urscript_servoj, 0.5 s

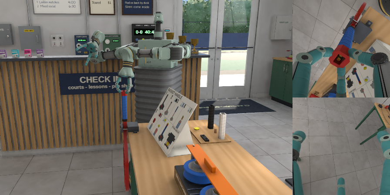R joints -13 76 56 142 -131 102 -80, 391 -410 441, 81 7 -59, 3 -100 -8, 142, tips 0 -82 147, 71 41 147, -71 41 147. L joints 92 11 -91 91 110 -103 115, 545 -19 253, 25 -3 -97, -97 -4 -25, 33, tips 0 23 146, 22 -12 146, -21 -12 145. Torso joints 428. Base. Camera 1853 718 598, -88 -40 -25, -41 91 -1
servoj([-0.2339, 1.3216, 0.9822, 2.4708, -2.2874, 1.7748, -1.4017]) # right
rq_move(0) # right
set_thumb([0.000, -0.082, 0.147]) # right
set_index([0.071, 0.041, 0.147]) # right
set_middle([-0.071, 0.041, 0.147]) # right
servoj([1.6051, 0.1972, -1.5836, 1.5948, 1.9228, -1.8036, 2.0107]) # left
rq_move(196) # left
set_thumb([0.000, 0.023, 0.146]) # left
set_index([0.022, -0.012, 0.146]) # left
set_middle([-0.021, -0.012, 0.145]) # left
set_torso([0.428])
set_base([0.000, 0.000, 0.0000])

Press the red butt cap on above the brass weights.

servoj([-0.2345, 1.3217, 0.9801, 2.4697, -2.2879, 1.7725, -1.4013]) # right
servoj([1.6067, 0.1975, -1.5828, 1.5943, 1.9244, -1.8043, 2.0113]) # left
rq_move(175) # left
set_thumb([0.000, 0.030, 0.146]) # left
set_index([0.028, -0.015, 0.147]) # left
set_middle([-0.027, -0.015, 0.146]) # left
set_base([0.000, 0.000, 0.0003])
